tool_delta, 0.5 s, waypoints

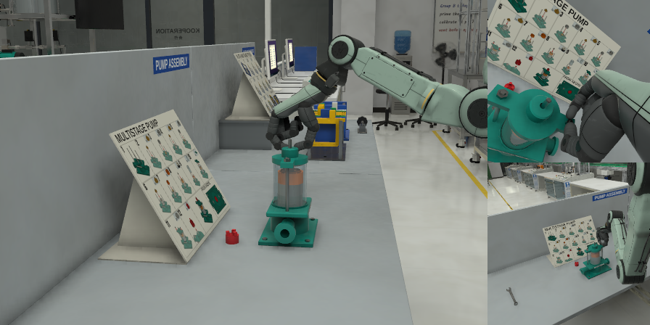R 109 266 1434, 0 100 0, -94 0 35, 0, tips 18 42 129, 25 68 132, 8 54 77, -14 51 68. Base. Camera 448, 0 20 98, 100 1 0

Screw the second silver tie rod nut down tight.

R498501502499499509499t510527483i505478484m500499501r500500500 B501500500
